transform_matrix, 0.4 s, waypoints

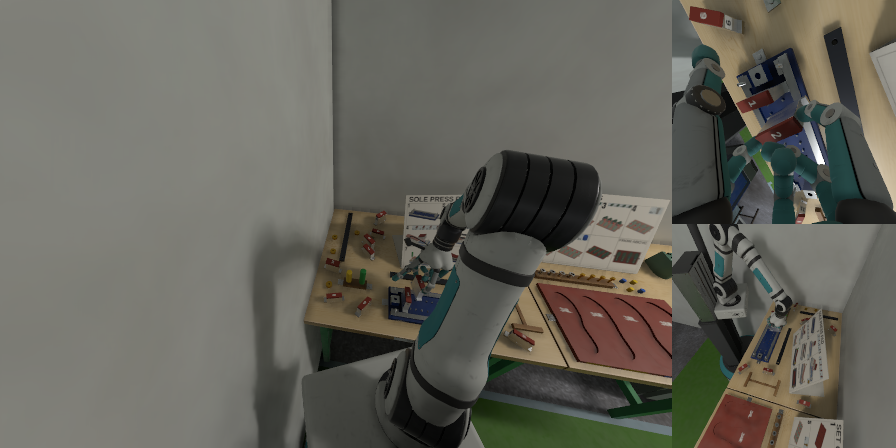R 357 -220 905, -22 24 -95, -19 -96 -20, 80, tips 0 -107 138, 35 -11 148, -9 -12 117, 13 -18 91, -33 -12 148. Base. Camera 21 166 1574, 70 -16 -69, -23 -97 0
matrix: 0.957 -0.193 -0.215 0.357 -0.141 -0.961 0.237 -0.220 -0.253 -0.197 -0.947 0.905; gripper: 0.080; thumb: 0.000 -0.107 0.138; index: 0.035 -0.011 0.148; middle: -0.009 -0.012 0.117; ring: 0.013 -0.018 0.091; little: -0.033 -0.012 0.148
base: 0.000 0.000 0.000

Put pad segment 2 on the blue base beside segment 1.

matrix: 0.883 -0.412 -0.226 0.329 -0.359 -0.902 0.242 -0.195 -0.303 -0.133 -0.944 0.888; gripper: 0.081; thumb: 0.000 -0.107 0.139; index: 0.019 -0.009 0.143; middle: -0.010 -0.014 0.113; ring: 0.012 -0.017 0.093; little: -0.019 -0.009 0.143
